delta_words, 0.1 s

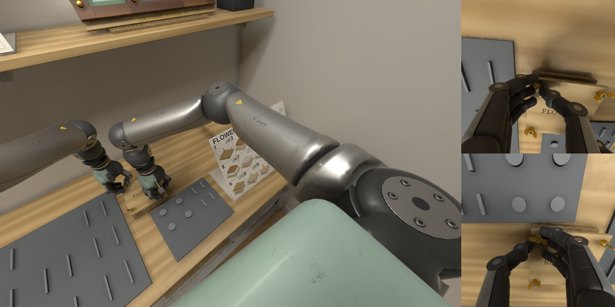R -286 621 340, -1 100 0, -70 0 -71, 20, tips 0 -15 145, 23 12 146, 0 22 149, -23 12 146. L -452 622 361, 0 100 0, 77 0 64, 5, tips 0 11 144, 23 -9 144, 0 -12 146, -23 -8 145. Base. Head -34 49. Camera 692, 0 75 66, 100 0 0

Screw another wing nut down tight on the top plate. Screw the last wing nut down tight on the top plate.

R right 1 near 1 ccw 7 close 18t500505498i500500500m500490497r500500500 L left 1 up 1 away 1 ccw 7 close 3t500499500i500498501m500502500r500498501 E501500
